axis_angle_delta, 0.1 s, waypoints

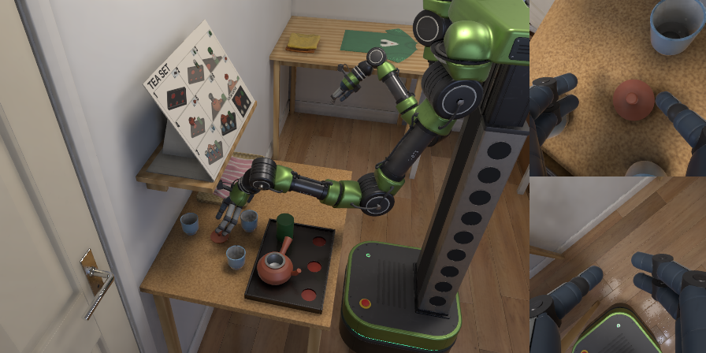R 383 -359 151, 41 -29 -87, -57 -82 0, 28, tips 0 -23 146, 12 22 146, -12 22 147. L 669 367 77, 46 43 -78, 39 -88 -26, 76, tips 0 47 145, 12 -46 146, -12 -46 146. Base. Camera 314 1288 1070, 17 -75 -64, -98 -22 0

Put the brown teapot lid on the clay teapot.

right gripper: 2.8; thumb: 0.0 0.0 0.0; index: 0.0 0.1 0.1; middle: 0.0 0.0 0.0
left position: 1.4 -0.7 -0.4; rotation: 0.38 -0.68 -0.63 4.0; gripper: 7.7; thumb: 0.0 0.0 0.0; middle: 0.0 0.0 0.0
base: 0.0 0.0 0.0
